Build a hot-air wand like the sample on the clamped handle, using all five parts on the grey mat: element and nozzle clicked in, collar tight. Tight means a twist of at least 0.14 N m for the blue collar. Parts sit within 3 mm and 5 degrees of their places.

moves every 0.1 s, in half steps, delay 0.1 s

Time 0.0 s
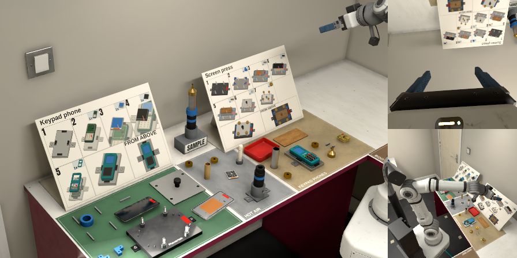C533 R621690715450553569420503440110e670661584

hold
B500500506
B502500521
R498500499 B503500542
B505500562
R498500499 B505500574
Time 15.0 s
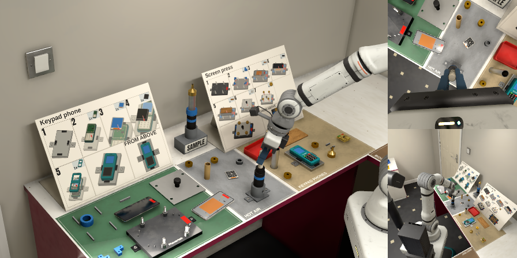C533 R558771628470595509528500596014e647660601

R500496500
hold
hold
R500496500500500500514
hold
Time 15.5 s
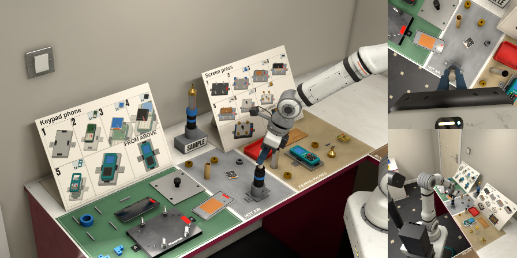C533 R558771628470595509528500596014e647660601

hold
hold
hold
hold
R500494500500500500512
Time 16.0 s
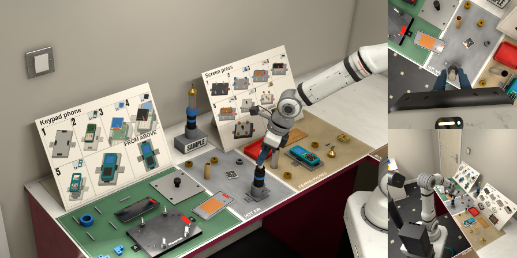C533 R558770628470595509528500596028e647660601

R500482500500502500500
R492466506
R476452513500502500500
R455466525500502500500
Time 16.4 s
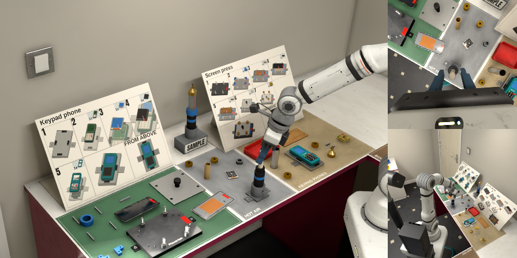C533 R557766629470595509529500596040e649660601

R432502537500504500500
R418536545500504500500
R413550548
R416552547501502503500
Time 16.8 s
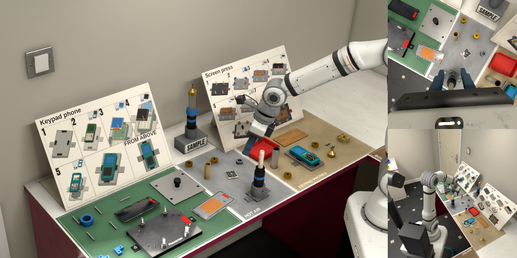C533 R545766635470595509531500595040e638662604

R416554545501504503500
R421558542
R434558536502504501500
R453552526
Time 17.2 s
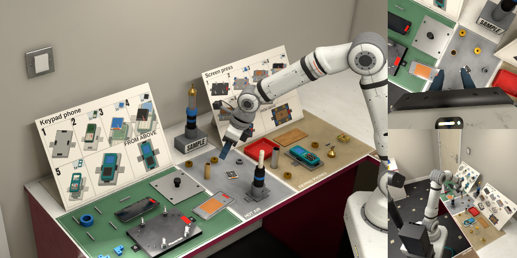C533 R526778645470595510533500594040e614671614

R469538515
R485524507
R495512502
R498506499
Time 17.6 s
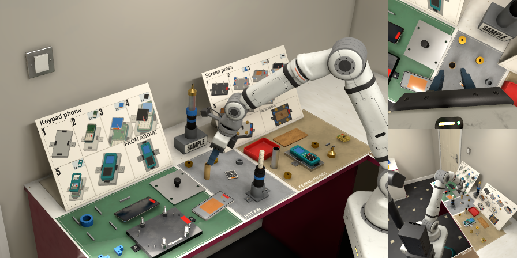C533 R521786648470595511534500594040e608674616

hold
hold
hold
R497508501
R493518502
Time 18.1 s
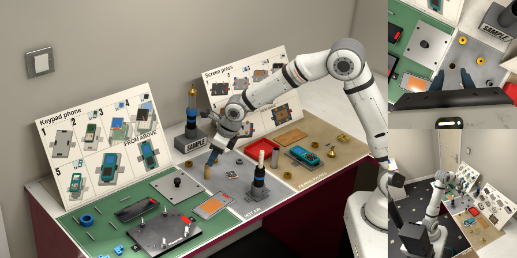C533 R521786648470595511534500594040e608675616

R488534504
R483544505
R483546505
R486540504
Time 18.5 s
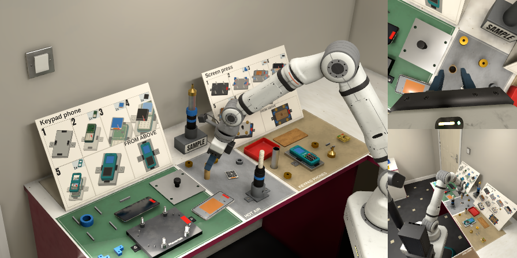C533 R518793649470595511534500594040e602679618

R490530503
R493524502
R496512501
hold
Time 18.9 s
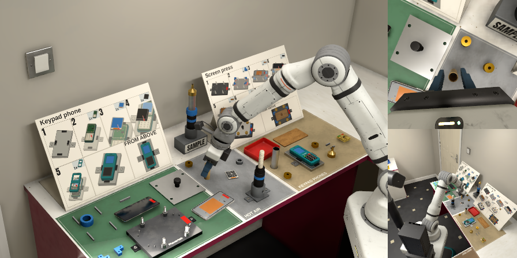C533 R516799649470595511534500594040e599681619

R500500500
R500500500500500500460
hold
hold
hold
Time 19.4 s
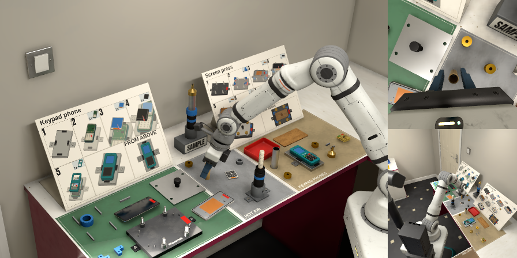C533 R516800649470595511534500594032e598682619

hold
hold
R499500497
hold
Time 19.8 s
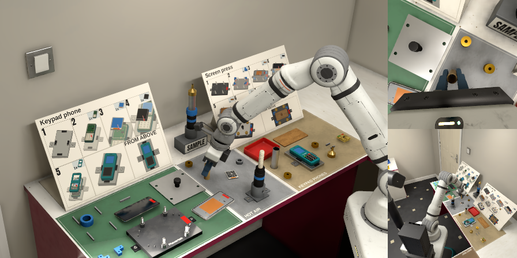C533 R516800649470595512534499594019e599682619

hold
R499486497
R501466498
R504434495
R514412490
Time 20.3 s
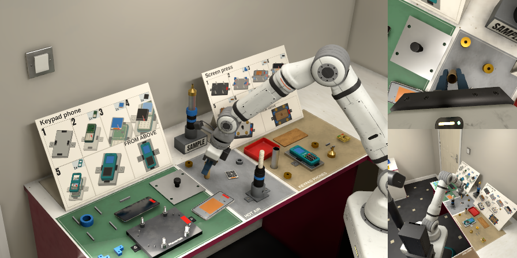C533 R516797649470595511534499594019e600681619

R534402482500498500500
R554406472500496500500
R568410464
R573414462500498500500
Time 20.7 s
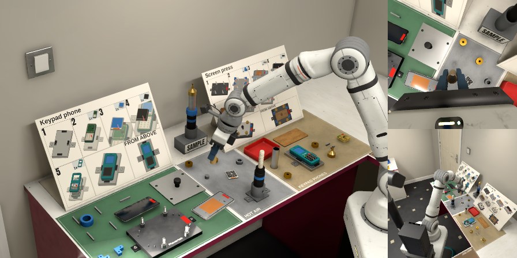C533 R524776645469595511532500595019e618669612

R575418461501498498500
R578420460499496497500
R578420460
R578424460
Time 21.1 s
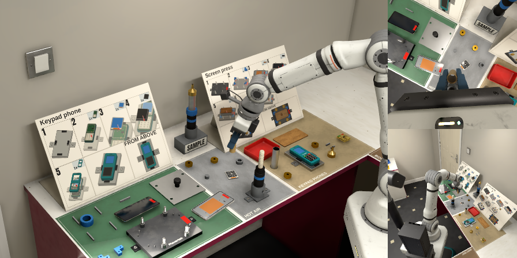C533 R537762638469595511531499595019e633663606

R580438458501498498500
R575460461
R557490471501498498500
R533512484
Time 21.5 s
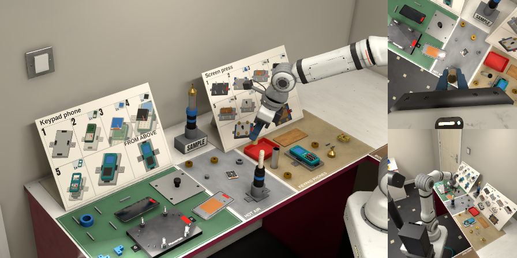C533 R554749629469595510529499596019e656659598

R513520494
R503514497
hold
hold
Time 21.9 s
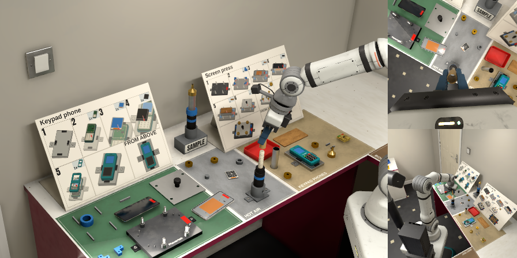C533 R557752628470595510529499596019e657659598

hold
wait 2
R499508502497498501500
R501518504
R501526504
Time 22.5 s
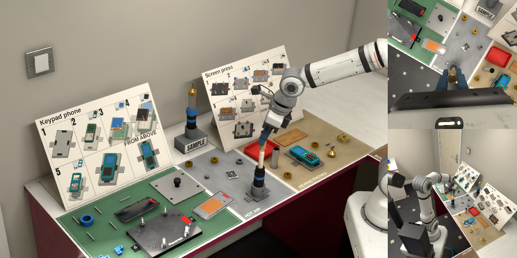C533 R557753628469595509528500596019e656659598

R499528502
R500538500
R500548500
R500558500
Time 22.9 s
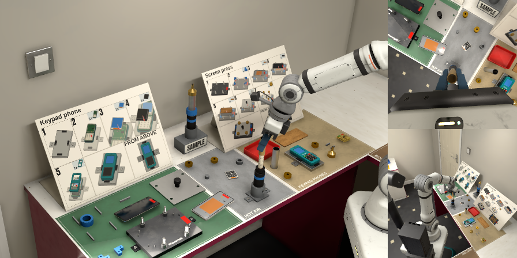C533 R557761628469595509528500596019e652659599

R500558500
R500546500
R500530500
R500514500
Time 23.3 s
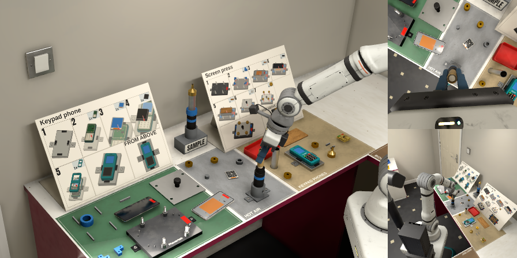C533 R557770628469595509528500596019e648660601

hold
hold
R500502500500500500514
hold
hold
